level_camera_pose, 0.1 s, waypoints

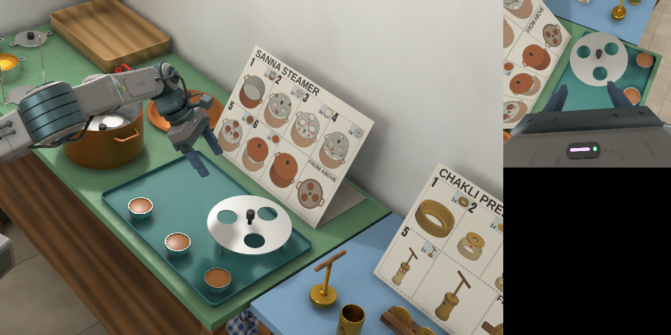R -11 1092 1340, 55 82 -18, -33 1 -94, 76. Camera 1271, 5 64 77, 100 -8 0
R497773585555582482467501406076

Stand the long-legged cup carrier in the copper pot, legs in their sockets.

R511778573555582481466501406076
